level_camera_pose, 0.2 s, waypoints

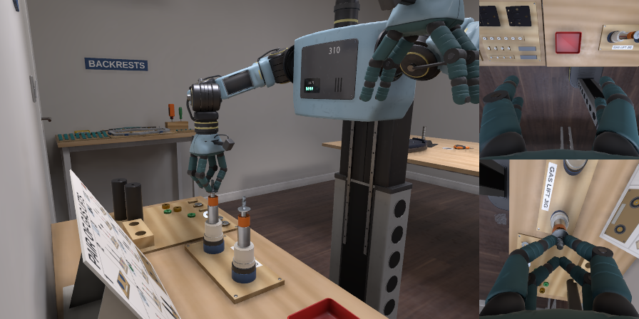R -83 236 791, 0 100 0, -69 0 -72, 8, tips 19 -11 131, 19 14 132, -19 6 130, -19 -5 130. L 243 4 448, 0 100 0, -51 0 86, 112, tips 19 66 131, 19 -66 131, -19 -66 131, -19 66 131. Base. Camera 416, 0 21 98, 100 0 0
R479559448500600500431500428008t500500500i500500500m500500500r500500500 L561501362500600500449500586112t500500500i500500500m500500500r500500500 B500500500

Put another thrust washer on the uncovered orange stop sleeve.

R479559448500600500431500428000t500496499i500498497m500505499r500495499
